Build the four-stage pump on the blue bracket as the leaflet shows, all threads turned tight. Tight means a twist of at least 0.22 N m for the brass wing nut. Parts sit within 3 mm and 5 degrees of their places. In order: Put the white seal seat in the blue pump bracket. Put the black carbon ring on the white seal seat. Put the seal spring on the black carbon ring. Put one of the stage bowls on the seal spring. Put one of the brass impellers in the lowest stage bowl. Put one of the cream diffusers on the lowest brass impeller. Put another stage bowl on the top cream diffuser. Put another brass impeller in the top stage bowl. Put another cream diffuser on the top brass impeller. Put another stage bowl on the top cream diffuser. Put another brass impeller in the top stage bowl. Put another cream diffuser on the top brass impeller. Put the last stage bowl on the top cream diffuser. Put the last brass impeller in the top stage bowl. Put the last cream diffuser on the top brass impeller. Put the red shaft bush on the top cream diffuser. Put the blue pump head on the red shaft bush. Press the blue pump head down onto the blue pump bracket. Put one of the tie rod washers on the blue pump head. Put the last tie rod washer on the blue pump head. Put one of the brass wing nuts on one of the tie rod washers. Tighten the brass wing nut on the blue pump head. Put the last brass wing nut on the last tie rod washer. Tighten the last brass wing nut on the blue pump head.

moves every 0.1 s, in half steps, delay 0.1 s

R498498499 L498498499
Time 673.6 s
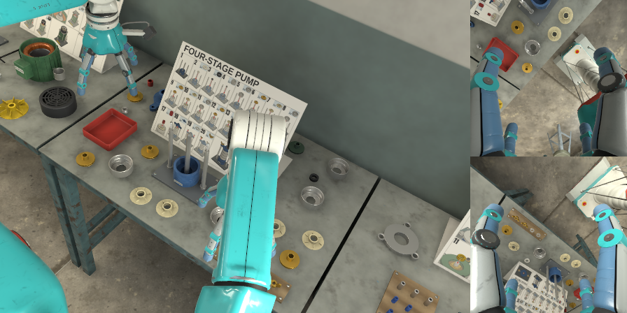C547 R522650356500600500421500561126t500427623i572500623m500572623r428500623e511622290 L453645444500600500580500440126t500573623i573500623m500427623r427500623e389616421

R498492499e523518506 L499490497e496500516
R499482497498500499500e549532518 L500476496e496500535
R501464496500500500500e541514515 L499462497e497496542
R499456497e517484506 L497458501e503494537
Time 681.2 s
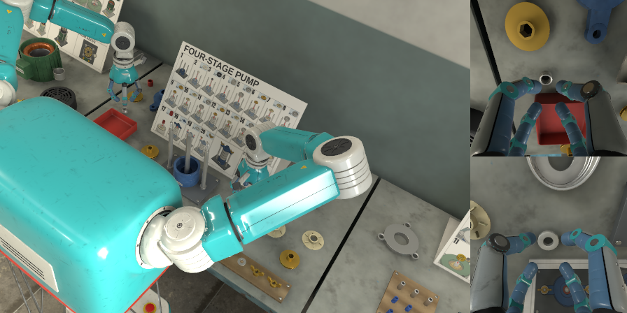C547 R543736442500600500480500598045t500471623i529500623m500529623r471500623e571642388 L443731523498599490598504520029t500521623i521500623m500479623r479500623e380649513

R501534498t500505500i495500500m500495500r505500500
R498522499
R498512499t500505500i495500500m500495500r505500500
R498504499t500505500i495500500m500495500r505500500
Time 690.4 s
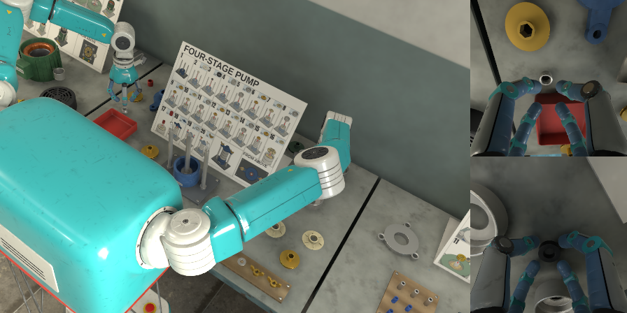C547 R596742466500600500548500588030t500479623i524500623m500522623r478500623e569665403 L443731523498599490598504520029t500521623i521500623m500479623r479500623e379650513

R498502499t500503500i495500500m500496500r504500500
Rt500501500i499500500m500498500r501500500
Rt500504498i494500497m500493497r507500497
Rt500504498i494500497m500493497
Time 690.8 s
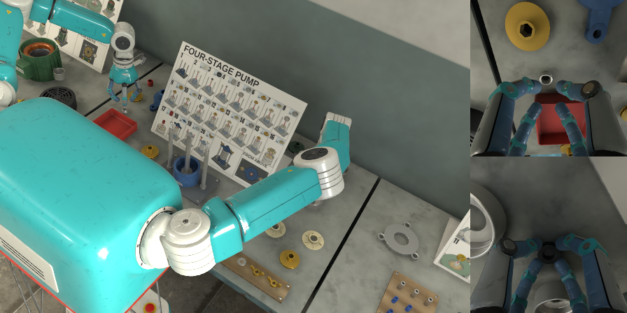C547 R596743467500600500548500588026t500480623i520500623m500519623r481500623e569665404 L443731523498599490598504520029t500521623i521500623m500479623r479500623e379650513

R499500497m500493497
R497494497t500504499
R491472490500496500500
R482444480500494500500m500494498e510446472
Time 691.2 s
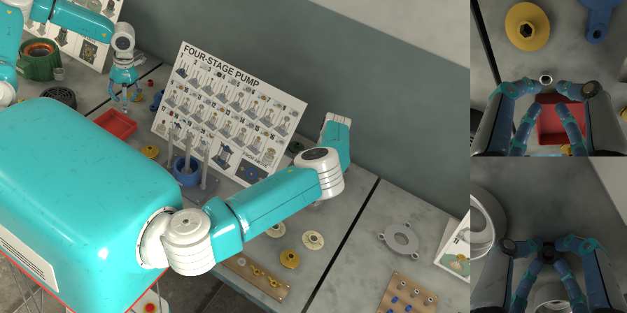C547 R595742466500600500548500588024t500481623i519500622m500519623r482500622e569665403 L443731523498599490598504520029t500521623i521500623m500479623r479500623e379650513

R466428464500490500500e514424450
R452424450500486500500
R445428441500482500500
R443428441500482500500
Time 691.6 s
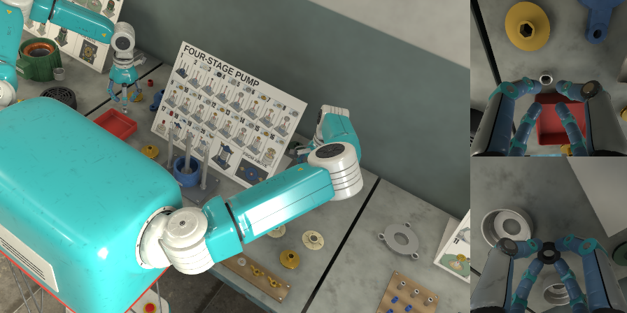C547 R588728458500600500540500592024t500481623i519500622m500519623r482500622e572651394 L443731523498599490598504520029t500521623i521500623m500479623r479500623e380650513

R440430442500482500500
R434432448500482500500e497448444
R423438467497482501500e489452466
R412446489497482501500
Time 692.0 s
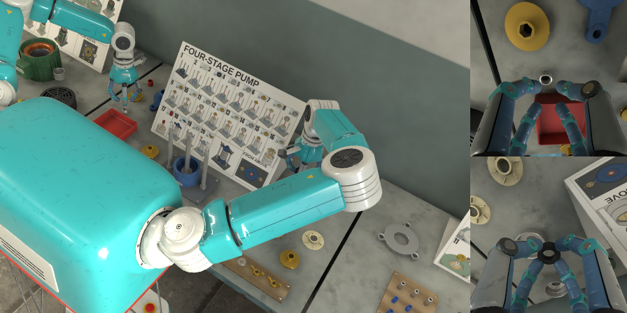C547 R572713447501600501525499597024t500481623i519500622m500519623r482500622e572636378 L443731523498599490598504520029t500521623i521500623m500479623r479500623e380650513

R406454506499482502500
R402456513499482502500
R401456515500482500500e474470531
R403458515500482500500e469466533
